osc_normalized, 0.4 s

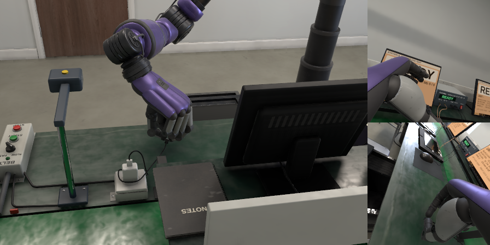R 544 -794 33, 8 -6 -99, 44 90 -2, 0, tips 26 66 196, 31 95 200, 11 79 109, -17 76 98, -39 74 89. L 659 75 313, 39 -84 -39, -88 -23 -41, 168, tips 26 18 216, 37 -182 218, 7 -183 219, -22 -184 213, -49 -181 180. Camera 1531 -939 780, -81 16 -56, 17 98 3

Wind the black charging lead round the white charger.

[0.008, 0.014, 0.001, 0.000, -0.008, -0.011, 1.00, 0.000, 0.000, 0.000, 0.000, 0.000, 0.000, 0.000, 0.000, 0.000, 0.000, 0.000, 0.000, 0.000, 0.000, 0.000, 0.000, 0.000, 0.000, 0.000, 0.000, 0.000, -1.00, 0.000, 0.000, 0.000, 0.000, 0.000, 0.000, 0.000, 0.000, 0.000, 0.000, 0.000, 0.000, 0.000, 0.000, 0.000]
